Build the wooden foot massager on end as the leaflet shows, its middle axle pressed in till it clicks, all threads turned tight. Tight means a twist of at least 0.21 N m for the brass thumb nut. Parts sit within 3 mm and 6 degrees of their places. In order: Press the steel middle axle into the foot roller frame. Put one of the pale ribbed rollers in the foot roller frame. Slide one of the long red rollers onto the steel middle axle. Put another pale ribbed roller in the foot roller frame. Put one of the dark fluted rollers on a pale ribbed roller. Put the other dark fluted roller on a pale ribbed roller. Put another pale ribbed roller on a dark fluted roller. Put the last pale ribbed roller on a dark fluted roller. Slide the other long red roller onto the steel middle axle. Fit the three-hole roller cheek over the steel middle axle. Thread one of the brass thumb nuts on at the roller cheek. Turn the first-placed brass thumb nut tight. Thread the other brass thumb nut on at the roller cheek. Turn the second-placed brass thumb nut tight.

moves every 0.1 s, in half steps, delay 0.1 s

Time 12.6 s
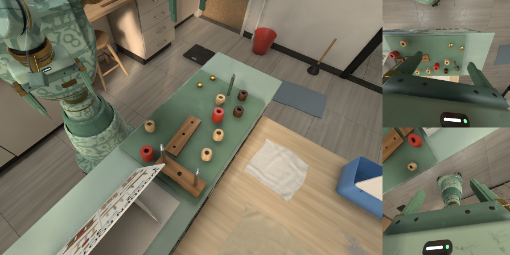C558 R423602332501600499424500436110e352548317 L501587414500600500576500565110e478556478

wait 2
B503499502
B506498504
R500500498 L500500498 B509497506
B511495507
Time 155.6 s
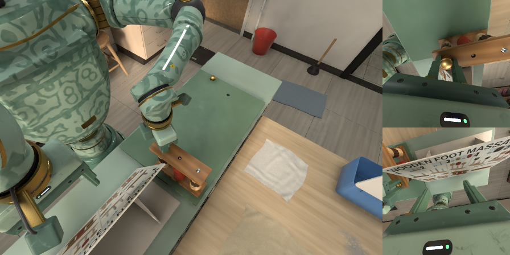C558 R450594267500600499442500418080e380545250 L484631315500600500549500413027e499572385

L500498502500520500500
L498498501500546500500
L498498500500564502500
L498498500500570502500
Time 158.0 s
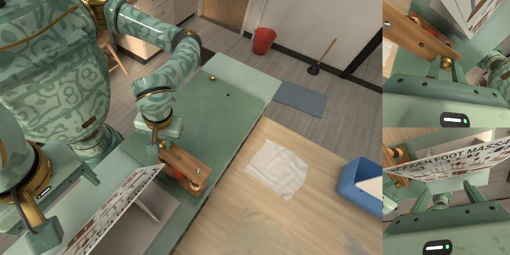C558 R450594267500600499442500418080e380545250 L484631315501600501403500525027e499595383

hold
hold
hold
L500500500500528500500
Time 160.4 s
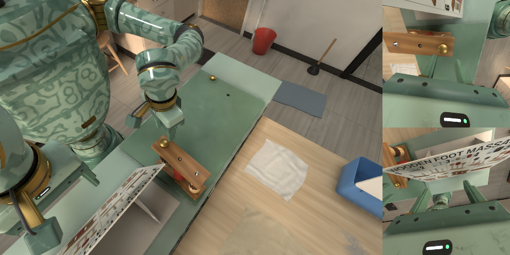C558 R450594267501600500442500418080e380545250 L486621321500600500437500577043e501592386

L540528598501434502500
L542528599501432502500
L543528597502432500500
L543530597502432500500
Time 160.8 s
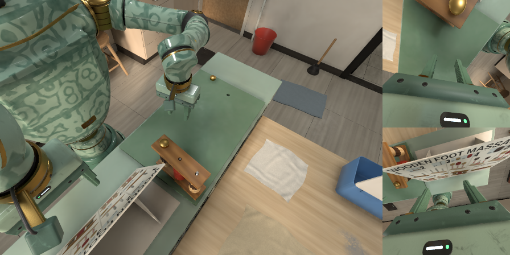C558 R450594267500600500442500418080e380546250 L496627342500600499406500535044e505593408

L541530596502432500500
L541530596500432500500
L543530597500432500500
L543528597500434500500
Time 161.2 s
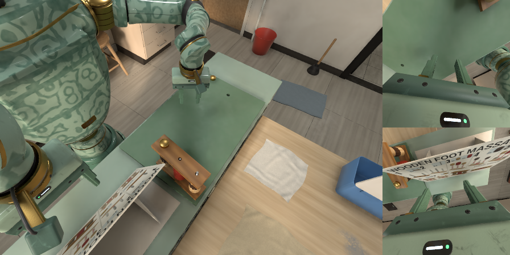C558 R450594267500600500442500418080e380546250 L504634363500600499401500486044e503594430

L543528597502434500500
L541528596501434502500
L541528596500432502500
L543528597500432500500
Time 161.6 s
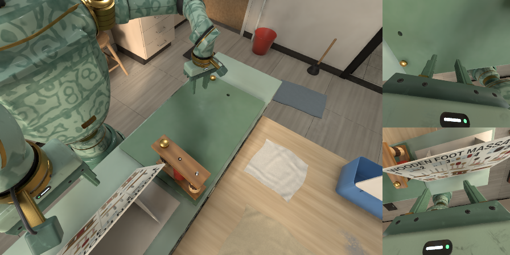C558 R450594267500600500442500418080e380546250 L513640383499600500419499441044e496593450

L543530597502434500500
L541530594502434500500
L541528594500432500500
L541528594500434500500
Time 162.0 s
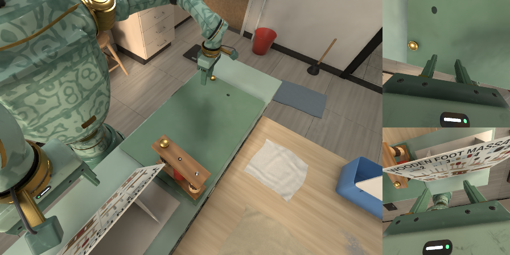C558 R450594267500600500442500418080e380546250 L522646403499600500456500410044e487590464

L540526592500436500500
L536524583502442499500
L526518562502458499500
L517512539500474500500
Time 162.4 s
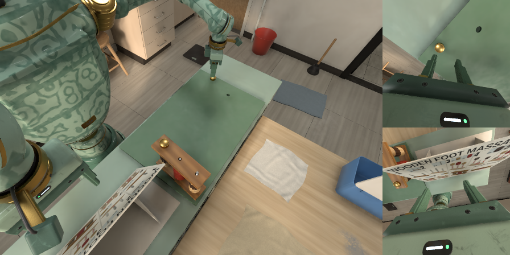C558 R450594267500600499442500418080e380545250 L529652421500600500499500400044e480586471

L508504518500488500500
hold
hold
hold
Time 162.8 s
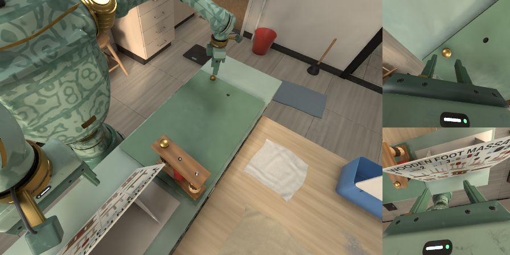C558 R450594267500600499442500418080e380545250 L531653425500600500507500400044e478585472

hold
hold
L499500498
hold
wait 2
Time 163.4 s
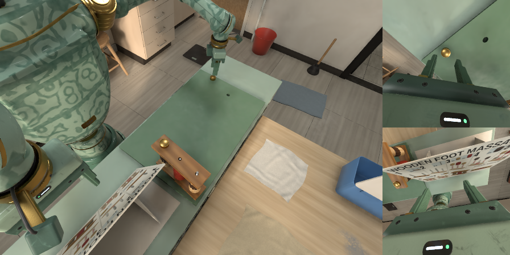C558 R450594267500600499442500418080e380545250 L531653425500600500507500400044e479586472

L500510502
L500524502
L500544502
L500556502
L500552502
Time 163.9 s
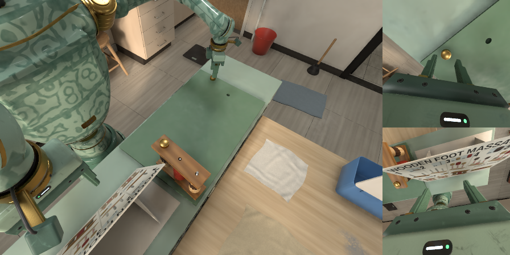C558 R450594267500600499442500418080e380545250 L531658425500600500507500400044e479587472

L498536501
L498516501
hold
hold
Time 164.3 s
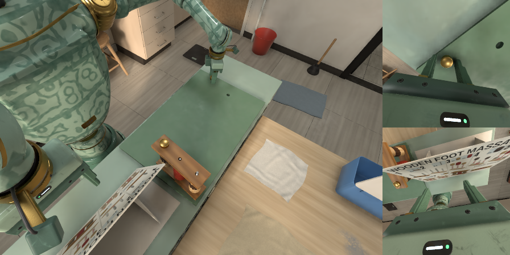C558 R450594267500600499442500418080e380545250 L531666425500600500507500400044e480588471

hold
L500500500500498500460
L500500500500498500460
L500500500500500500473
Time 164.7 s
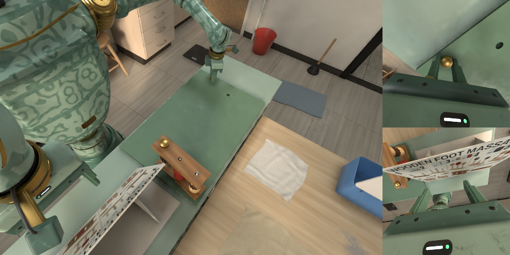C558 R450594267500600499442500418080e380545250 L531666425500600500507500400027e480588471

hold
L500496500
L500486500
L499472498500498500500
L496458483500486500500
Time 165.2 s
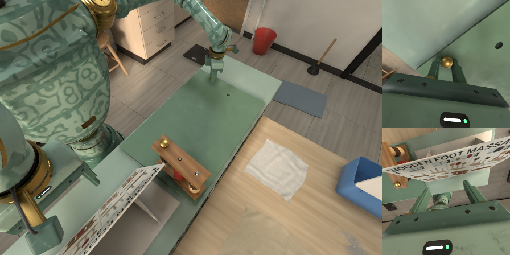C558 R450594267500600499442500418080e380545250 L531665425500600500507500400027e480588471

L494452464500470500500
L491460436500446500500
L489468411500426500500
L486472398501416502500
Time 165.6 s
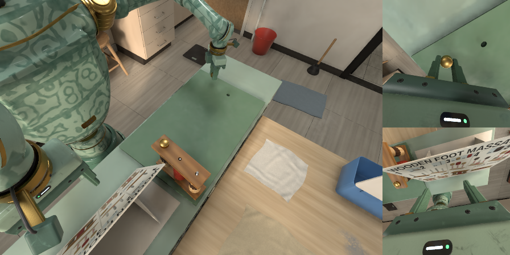C558 R450594267500600499442500418080e380545250 L530657418500600500529500404027e481588469

L484470395500414502500
L484470395500412502500
L486472396500412500500e548506429
L486472396502412500500e547498423
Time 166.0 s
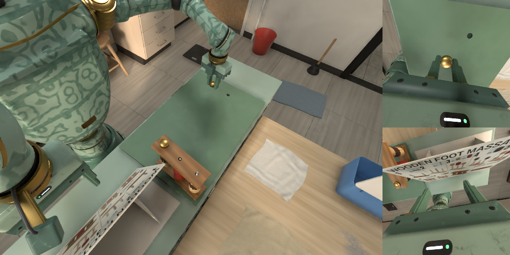C558 R450594267500600499442500418080e380545250 L527651396500600500579500438027e491594458

L486470396500410500500e542498422
L484472397500412502500e539494417
L484472397500412502500
L486472396500412500500
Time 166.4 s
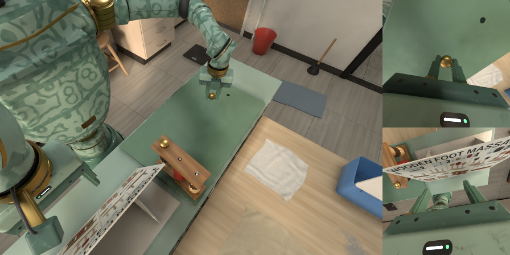C558 R450594267500600499442500418080e380545250 L525646377500600501599500489027e500593441

L486470396500412500500
L484470397498412500500
L484470397498412500500
L484472397500412500500
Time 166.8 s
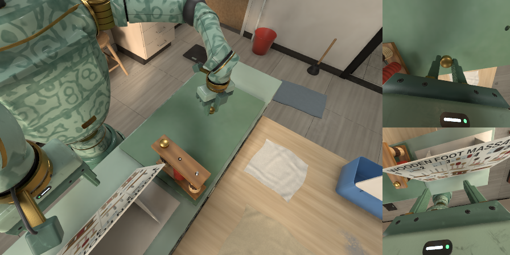C558 R450594267500600499442500418080e380546250 L522640352500600501582500557027e505588422

L484472395500412500500
L484472395498412500500
L486472396498412500500
L486472396498412500500
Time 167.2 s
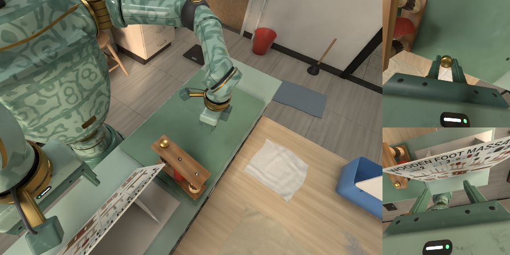C558 R450594267500600499442500418080e380546250 L519634330500600501532499595027e505580401

L486472398498412500500
L485474402500416500500
L487476410500424500500
L489482434499444498500
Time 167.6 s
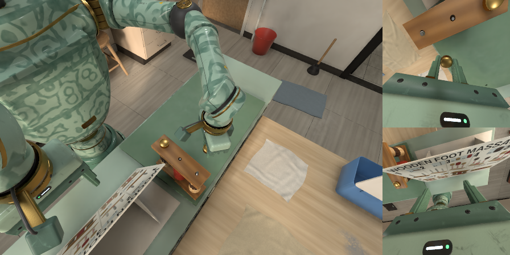C558 R450594267500600499442500418080e380546250 L516628309499600501471499596027e497573378

L493488459499464498500
L498494481498484500500
hold
hold
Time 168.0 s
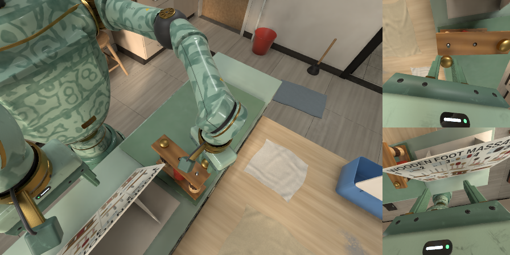C558 R450594267500600499442500418080e380546250 L515626299500600500445500583027e489572366

L500500502500500500500
L498500501
L487500495
L477500486
L471502483
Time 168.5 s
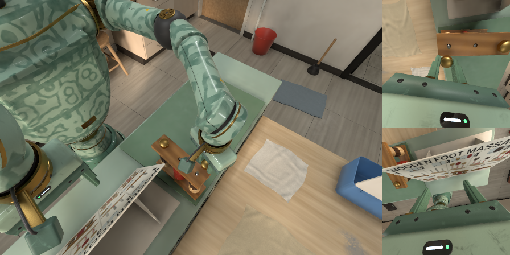C558 R450594267500600499442500418080e380546250 L514626298500600500444500583027e489572366

L473506483
L482510489
L493510496
L500510502
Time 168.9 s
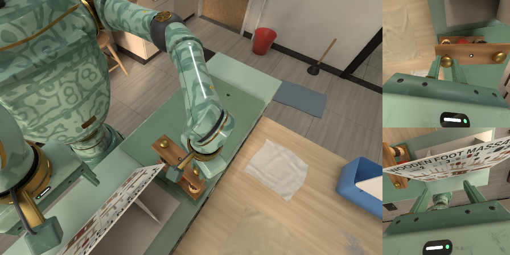C558 R450594267500600500442500418080e380546250 L509627295500600500444500583027e487573364

L500510502
L500508502
hold
hold
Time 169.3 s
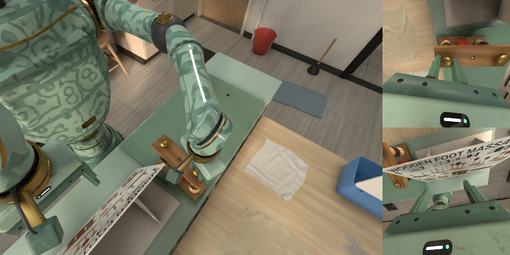C558 R450594267500600499442500418080e380546250 L509630295500600500444500583027e487574364

L500502502
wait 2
L500502500500544500500
L500502500498590500500
L500500502498610500500
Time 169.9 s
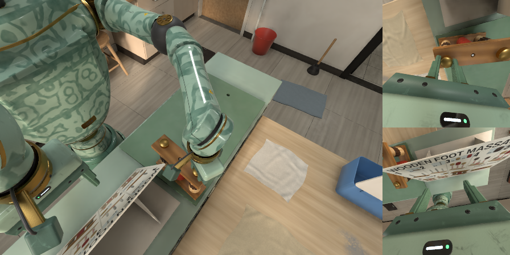C558 R450594267500600499442500418080e380546250 L509630295500600500454500589027e487575364

L500500502498612500500
L498500501498614500500
L498500501498614500500
L498500501498614500500
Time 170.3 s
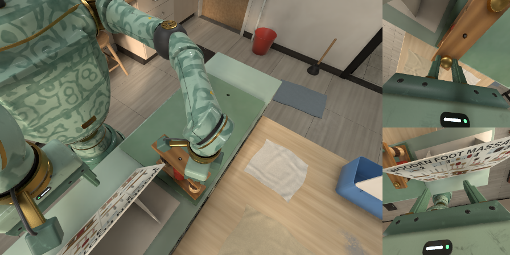C558 R450594267500600500442500418080e380546250 L510630295500600500531500595027e488578364

L498500501500614500500
L498500501500614498500
L499500504499614498500
L499500504498614500500e503510503
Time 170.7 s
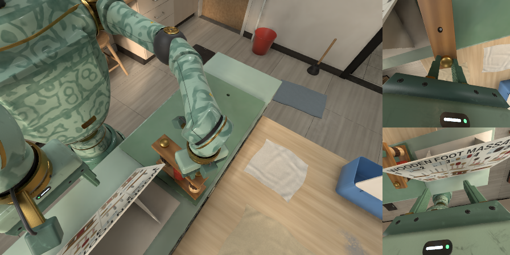C558 R450594267500600500442500418080e380546250 L509630295500600500594500534027e488582363

L499500504500614500500
L500500502500614498500
L500500502500614498500
L501500502500614498500
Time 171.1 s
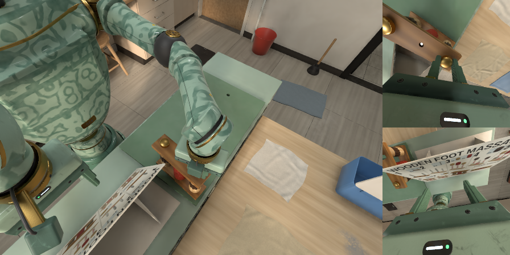C558 R450594267500600499442500418080e380545250 L509630295500600500589500454027e488584363

L501500502500612500500
L501500502499612498500
L502500500499612498500
L502500500500612498500
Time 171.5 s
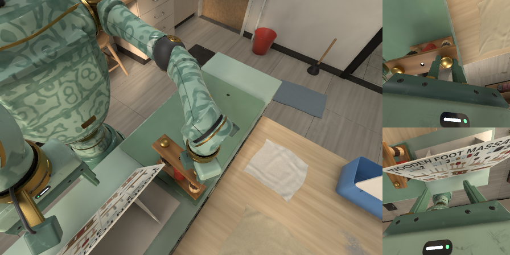C558 R450594267501600499442500418080e380545250 L509630295500600500537500407027e487588363

L502500499500612498500
L502500500500612500500
L504500501498612500500
L502500500498612500500
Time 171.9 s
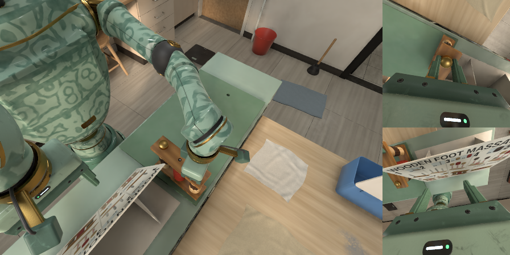C558 R450594267501600499442500418080e380545250 L509630295500600500449500414027e486590361

L502500500499612498500
L502500500499612498500
L502500500498606500500e499504498
L500500500500568500500
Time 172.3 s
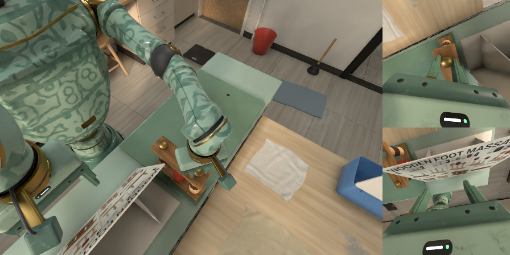C558 R450594267501600499442500418080e380545250 L509630295500600500403500477027e485593361

L500500500500526500500
hold
hold
L502500500500500500513
hold
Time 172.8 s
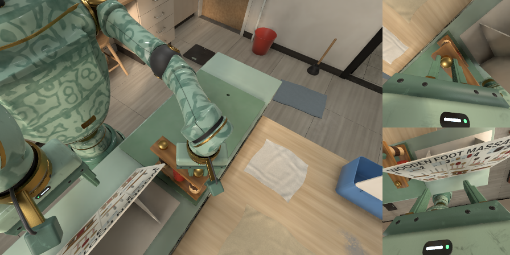C558 R450594267500600499442500418080e380545250 L509630295500600501400500497027e485593360

L500500500
hold
L498498501498492500500
L500498502500456502500
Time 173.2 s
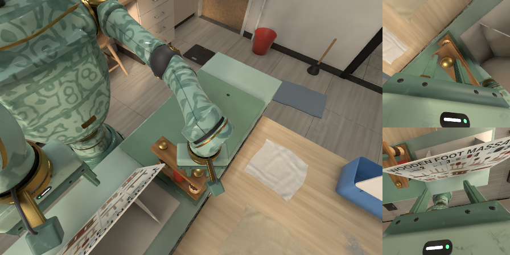C558 R450594267500600500442500418080e380545250 L509630295500600501400500497040e485593360

L500500502500416502500
L498498500500394500500
L498498500500390500500
L498498500500390500500
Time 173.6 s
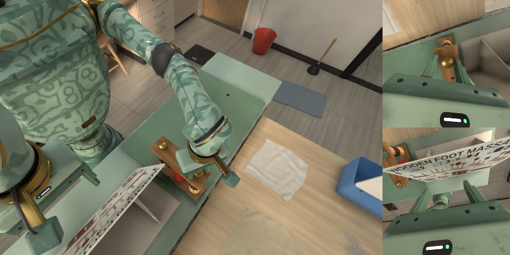C558 R450594267500600499442500418080e380545250 L509630295500600500414500450040e486592361

L500500502501390502500
L500498502501390502500
L500498502500388500500
L498500501500388500500
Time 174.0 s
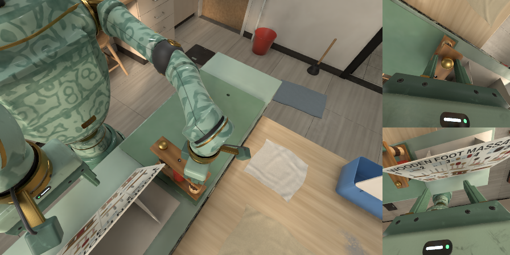C558 R450594267500600499442500418080e380545250 L509630295500600500476500403040e486590362

L500500502500390500500
L498498500501390502500
L498498500501390502500
L498498500500390500500
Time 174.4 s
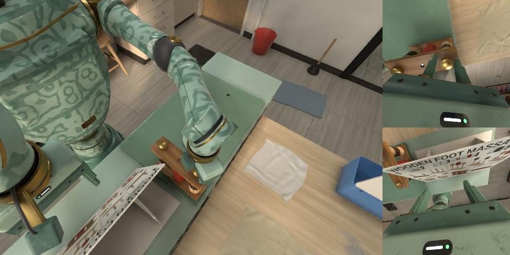C558 R450594267500600499442500418080e380545250 L509630295500600500553500415040e487587363

L500498502500390500500
L500498502500390502500e505480503
L500500502501390502500
L500498502502390500500
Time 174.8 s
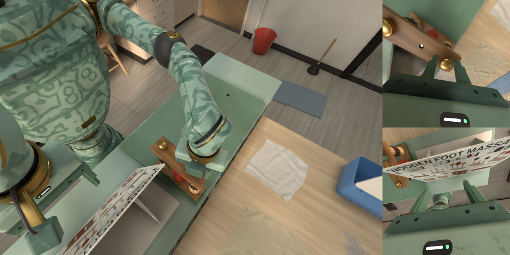C558 R450594267500600499442500418080e380545250 L509630295500600500598500479040e488585363

L498500500500390500500
L500498500500390500500
L500498502500390502500
L498498501500390502500
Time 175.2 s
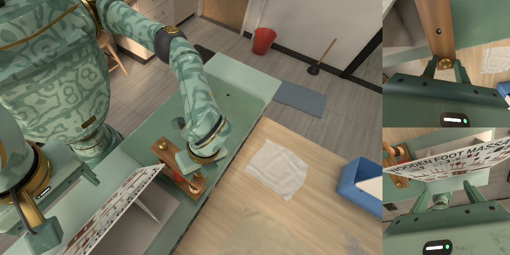C558 R450594267500600499442500418080e380545250 L510630295501600500584500555040e488581364

L498500501502390500500
L498500501502390500500
L500498500500390500500
L500498500500390500500
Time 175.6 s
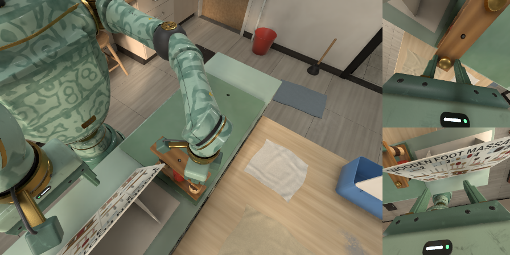C558 R450594267500600499442500418080e380545250 L509630295500600501519499598040e488579364

L500498502500398500500e499480498
L498498501500434500500
hold
hold
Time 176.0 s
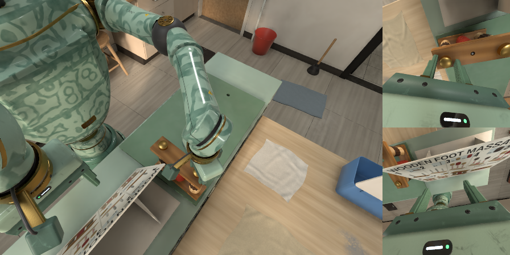C558 R450594267500600499442500418080e380545250 L509630295500600500456500590040e488575364

hold
L500500500500500500460
hold
hold
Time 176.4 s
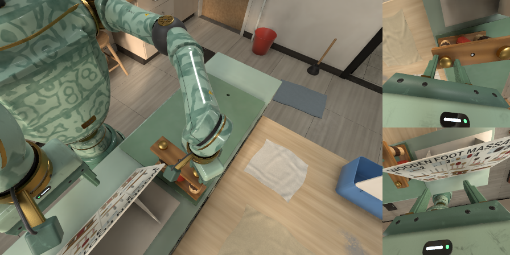C558 R450594267500600499442500418080e380545250 L510630295500600500452500588027e488575364

hold
L496498501500526500500
L496498501500570500500
L496498501498604500500
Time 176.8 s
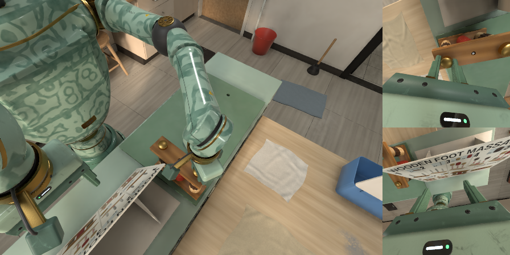C558 R450594267500600500442500418080e380545250 L510630295500600500463500593027e488576364

L498498501498616500500
L498498501500618500500
L498498501500618500500
L497498503498618500500
